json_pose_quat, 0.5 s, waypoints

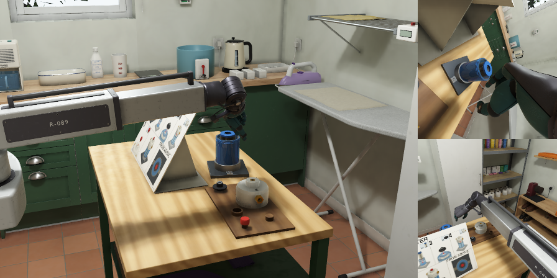R 838 49 178, 45 -4 -89, 9 100 0, 20, tips 15 20 122, 15 74 123, 6 36 86, -9 32 79, -18 33 70. Base. Camera 112 -1201 690, 41 84 -34, 90 -44 0
{"arm": {"position": [0.838, 0.049, 0.178], "rotation": [0.234, 0.046, 0.971, -0.010], "gripper": 0.020, "thumb": [0.015, 0.020, 0.122], "index": [0.015, 0.074, 0.123], "middle": [0.006, 0.036, 0.086], "ring": [-0.009, 0.032, 0.079], "little": [-0.018, 0.033, 0.070]}, "base": [0.000, 0.000, 0.000]}

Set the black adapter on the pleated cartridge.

{"arm": {"position": [0.744, 0.009, 0.085], "rotation": [0.224, 0.225, 0.947, -0.053], "gripper": 0.018, "thumb": [0.015, 0.022, 0.122], "index": [0.015, 0.071, 0.123], "ring": [-0.009, 0.031, 0.078], "little": [-0.018, 0.033, 0.071]}}
